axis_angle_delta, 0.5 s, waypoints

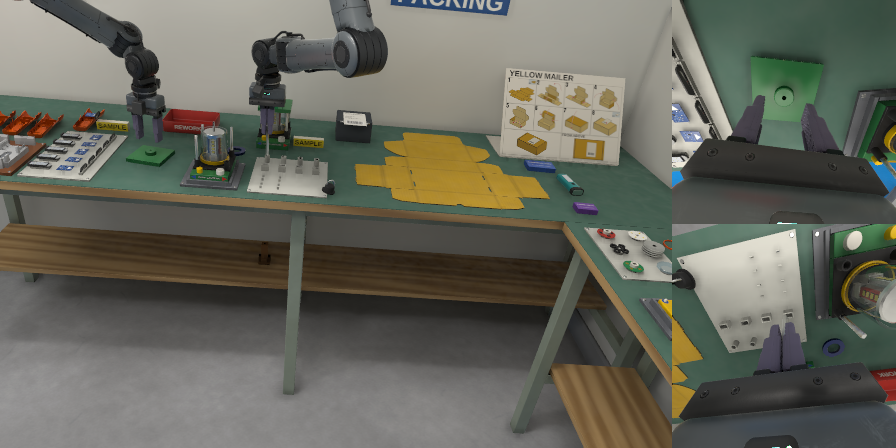R 185 -139 943, 0 0 -100, 0 100 0, 6. L 243 211 870, 0 0 -100, -26 -97 0, 50. Base. Camera -1240 -282 1501, 86 -5 -51, 0 -100 9

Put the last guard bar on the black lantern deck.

right position: -5.0 9.9 1.2; rotation: 0.99 0.16 0.07 0.4; gripper: 0.0
left position: 0.0 0.0 0.0
